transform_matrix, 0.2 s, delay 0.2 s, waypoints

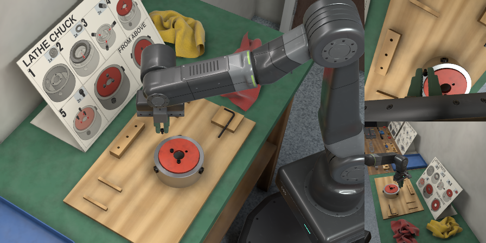R 470 -235 103, 0 0 -100, -92 39 0, 9. Camera 715 489 1147, -23 -55 -80, -92 39 -1
matrix: -0.391 -0.921 0.004 0.470 -0.921 0.391 0.002 -0.235 -0.004 -0.003 -1.000 0.103; gripper: 0.009

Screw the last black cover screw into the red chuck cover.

matrix: 0.035 -0.999 0.002 0.463 -0.999 -0.035 0.005 -0.212 -0.004 -0.002 -1.000 0.104; gripper: 0.000
